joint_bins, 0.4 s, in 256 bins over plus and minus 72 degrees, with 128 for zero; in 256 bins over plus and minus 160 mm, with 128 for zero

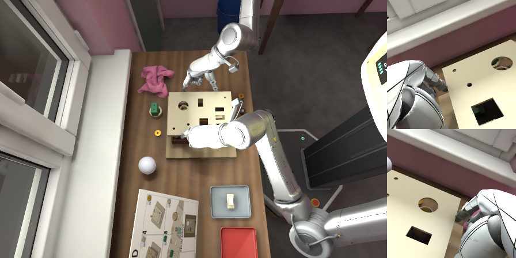R joints 74 61 -112 123 11 -51 126, 574 -155 138, 0 25 -97, 100 -5 -1, 74, tips 9 -10 133, 16 111 134, 7 47 80, -11 44 71. L joints 26 18 -46 116 6 -89 68, 572 21 137, 0 -26 -97, -100 -6 2, 73, tips 9 9 133, 17 -113 134, 7 -47 80, -11 -43 71. Torso joints 799. Base. Camera 578 290 871, 2 -37 -93, -100 0 -3

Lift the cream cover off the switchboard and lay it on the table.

127 143 124 134 121 135 126 144 128 128 128 129 125 129 128 128 128 128 128 128 133 119 120 127 123 119 135 183 128 127 128 128 129 128 128 128 128 128 128 128 128 128 128 128
